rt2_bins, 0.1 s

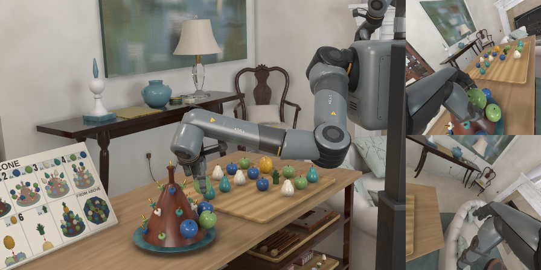R 544 -64 506, 0 0 -100, 100 0 0, 96, tips 17 -13 122, 29 106 123, 6 107 125, -18 107 121. L 4 596 197, 25 -16 -95, -97 -11 -23, 43, tips 16 -13 123, 26 -73 124, 6 -72 125, -13 -42 57. Base. Camera -1316 632 645, 97 -3 -23, -4 -100 -4

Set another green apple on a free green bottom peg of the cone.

0 128 128 128 128 128 128 0 128 128 128 128 128 128 128 128 128 128 128 128 120 144 133 125 126 136 180 128 128 128 128 128 128 128 128 128 128 128 128 128 128 128
